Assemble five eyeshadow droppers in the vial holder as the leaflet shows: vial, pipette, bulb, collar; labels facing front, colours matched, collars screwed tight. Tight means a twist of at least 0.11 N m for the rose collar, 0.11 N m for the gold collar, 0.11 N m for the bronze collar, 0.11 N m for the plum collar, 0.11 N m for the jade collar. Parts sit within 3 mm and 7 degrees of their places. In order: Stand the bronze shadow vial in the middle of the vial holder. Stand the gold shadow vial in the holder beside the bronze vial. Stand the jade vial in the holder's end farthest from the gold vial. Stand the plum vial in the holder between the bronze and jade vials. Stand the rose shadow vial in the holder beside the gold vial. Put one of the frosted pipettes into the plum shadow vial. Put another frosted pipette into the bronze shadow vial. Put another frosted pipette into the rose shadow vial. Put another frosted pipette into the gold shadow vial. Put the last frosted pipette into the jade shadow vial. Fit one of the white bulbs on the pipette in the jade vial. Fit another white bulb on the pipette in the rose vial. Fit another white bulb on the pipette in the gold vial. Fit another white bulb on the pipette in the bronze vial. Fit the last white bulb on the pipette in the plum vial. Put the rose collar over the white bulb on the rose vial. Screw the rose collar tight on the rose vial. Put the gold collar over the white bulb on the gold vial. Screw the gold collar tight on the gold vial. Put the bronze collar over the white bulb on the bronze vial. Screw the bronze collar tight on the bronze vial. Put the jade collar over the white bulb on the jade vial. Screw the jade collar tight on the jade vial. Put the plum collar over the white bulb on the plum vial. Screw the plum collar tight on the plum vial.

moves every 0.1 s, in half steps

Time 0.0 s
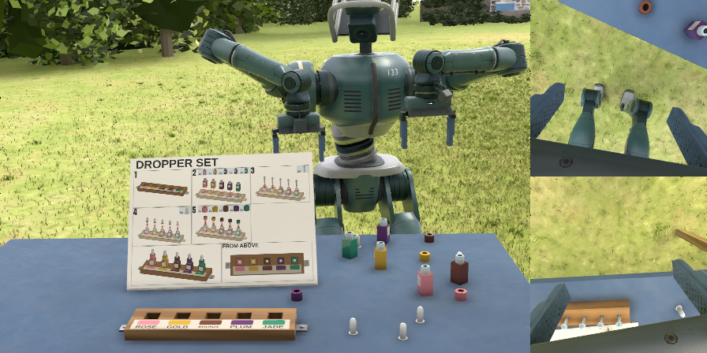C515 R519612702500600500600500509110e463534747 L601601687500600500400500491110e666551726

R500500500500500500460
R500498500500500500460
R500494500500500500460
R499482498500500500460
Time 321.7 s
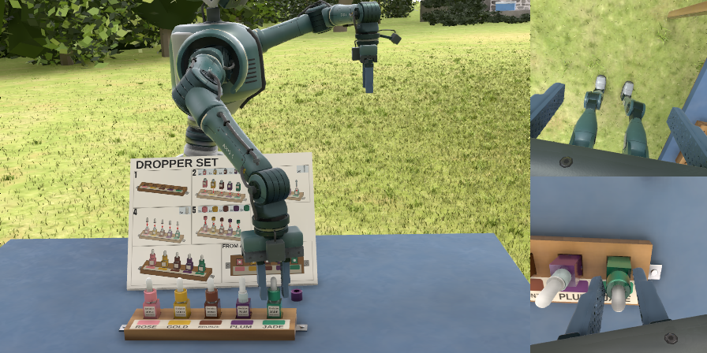C515 R500641551500600500595500530031e464549605 L572571748500600500493500400110e544520818

R499500498500386500500
R500500500498386501500
R500500500498386501500
R500500500498386501500
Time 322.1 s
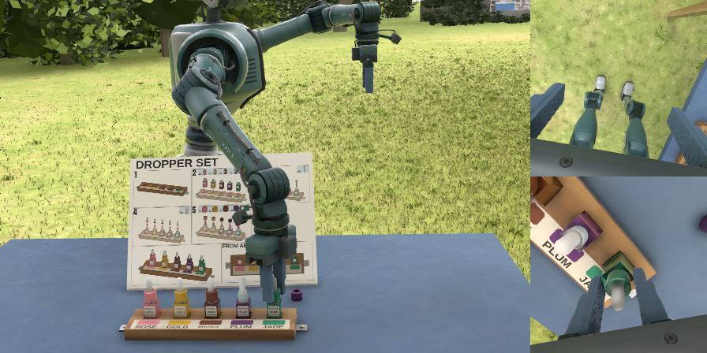C515 R500641551500600500543501590031e464549605 L572571748500600500493500400110e544520818

R500500500501386502500
R500500500501386502500
R500500500500394500483
R500500500500432500500
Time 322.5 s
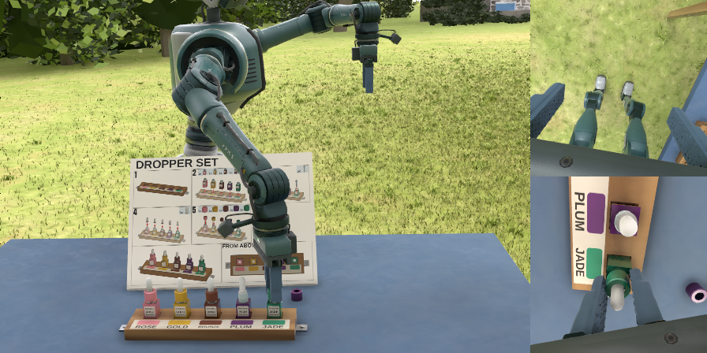C515 R500641551499600500475500597025e464549605 L572571748500600500493500400110e544520818

R500500500500474500500
hold
hold
hold
R500500500500550500500
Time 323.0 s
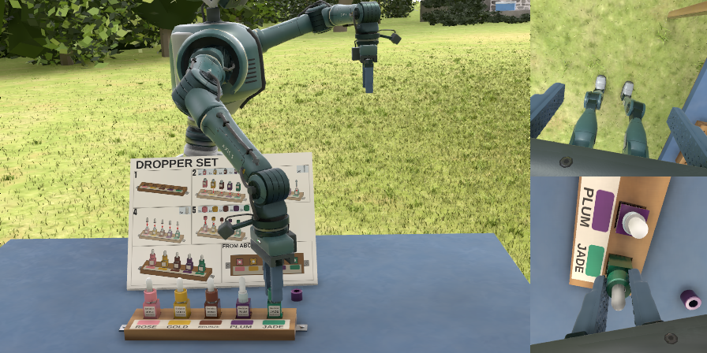C515 R500641551499600500464500593023e464549605 L572571748500600500493500400110e544520818

R500500500500600500500
R500500500500622500500
R500500500500622500500
R500500500500624500500
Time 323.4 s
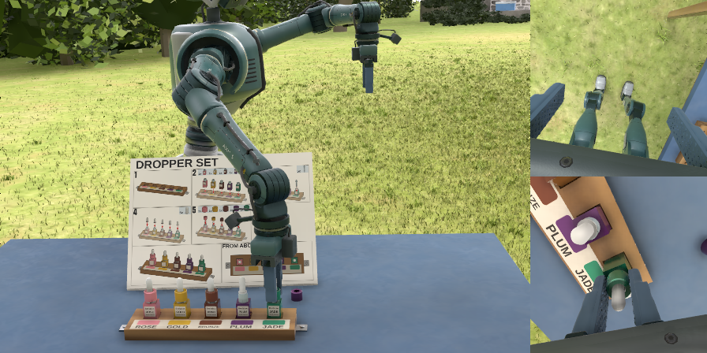C515 R500641551499600500540500592023e464549605 L572571748500600500493500400110e544520818

R500500500499626498500
R500500500500624497500
R500500500502624499500
R500500500502624499500
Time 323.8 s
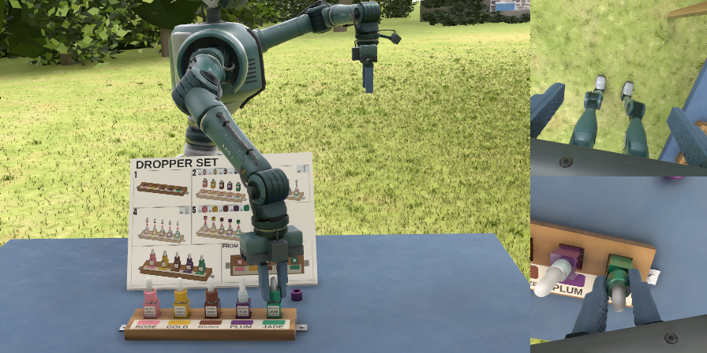C515 R500642551500600500597500526023e464549605 L572571748500600500493500400110e544520818

R500500500500624500500
R500500500500624500500
R500500500500624500500
R500500500502624499500
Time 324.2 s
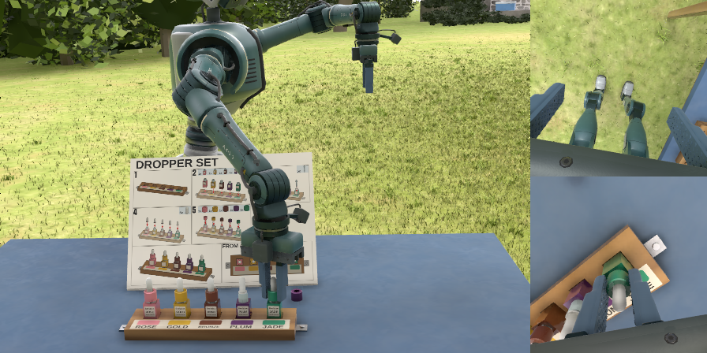C515 R500642551499600500581501441023e464550605 L572571748500600500493500400110e544520818

R498500501502622499500
R498500501500604500500
R500500503500584500500
R500500500500564500500
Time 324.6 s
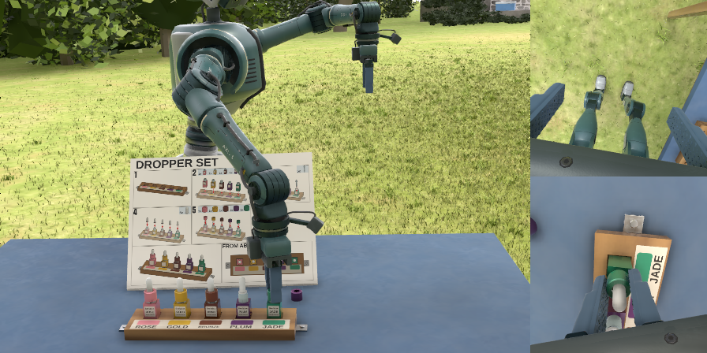C515 R500642551499600500525500403023e464549605 L572571747500600500493500400110e544520818

R500500500500548500500
R500500500500526500500
R501500502500510500500
hold
